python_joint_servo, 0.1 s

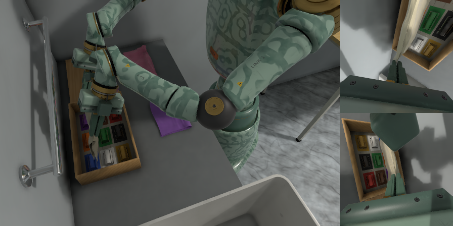R joints 64 16 -65 81 64 -77 -15, 613 -14 195, 48 32 -82, 87 -3 50, 2. L joints 67 19 -69 81 63 -115 4, 618 164 196, 47 33 -82, -87 3 -49, 2. Torso joints 338. Base. Camera 540 583 782, -21 -55 -81, -94 35 -1
right.servo_j([1.117, 0.281, -1.126, 1.411, 1.126, -1.344, -0.255])
right.gripper.move(0.002)
left.servo_j([1.172, 0.331, -1.197, 1.408, 1.107, -2.012, 0.064])
left.gripper.move(0.002)
torso.move(0.338)
base.move(0.000, 0.000, 0.000)

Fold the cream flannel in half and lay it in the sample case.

right.servo_j([1.130, 0.241, -1.122, 1.281, 1.091, -1.246, -0.361])
right.gripper.move(0.000)
left.servo_j([1.196, 0.285, -1.217, 1.263, 1.016, -1.860, -0.034])
left.gripper.move(0.000)
